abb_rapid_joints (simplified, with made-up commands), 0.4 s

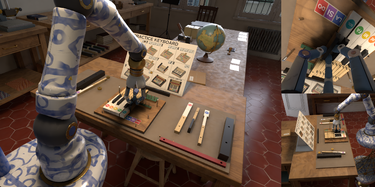R joints -9 19 -17 116 9 46 -103, 457 -35 73, 1 1 -100, 0 100 1, 15, tips 0 -12 147, 15 10 147, -14 10 146. Torso joints 495. Base. Camera -172 -371 585, 75 37 -55, 47 -88 5
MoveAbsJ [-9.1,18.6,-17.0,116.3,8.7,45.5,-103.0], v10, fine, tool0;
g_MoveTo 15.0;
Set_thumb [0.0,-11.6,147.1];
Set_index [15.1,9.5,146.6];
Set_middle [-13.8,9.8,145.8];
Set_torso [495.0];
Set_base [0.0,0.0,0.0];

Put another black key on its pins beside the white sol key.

MoveAbsJ [-8.9,19.2,-16.8,116.7,9.0,44.4,-103.2], v20, fine, tool0;
g_MoveTo 0.3;
Set_thumb [0.0,4.8,138.3];
Set_index [9.5,-2.1,142.1];
Set_middle [-9.2,-0.8,141.8];
Set_base [0.0,0.1,0.0];
